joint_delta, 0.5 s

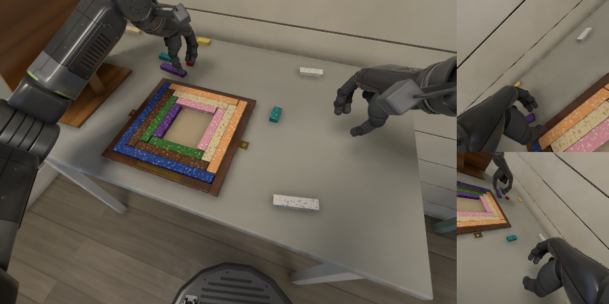R joints 113 64 -86 135 70 -72 58, 444 -179 935, 8 3 -100, 95 30 9, 34, tips 15 23 124, 24 71 126, 6 71 125, -10 40 66, -22 39 59. L joints 81 32 -49 80 57 -80 15, 659 184 881, -2 0 -100, -94 35 2, 34, tips 15 -22 124, 24 -71 125, 7 -71 126, -10 -40 66, -21 -39 59. Torso joints 173. Base. Head 6 47. Camera 159 8 1240, 54 7 -84, 10 -99 -2

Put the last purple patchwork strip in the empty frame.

R523646538484573401463499t500500500i500500500m500499500r500500499l500500500 L527460509322532563337501t500500500i500499500r500500500l500500500 B500500500
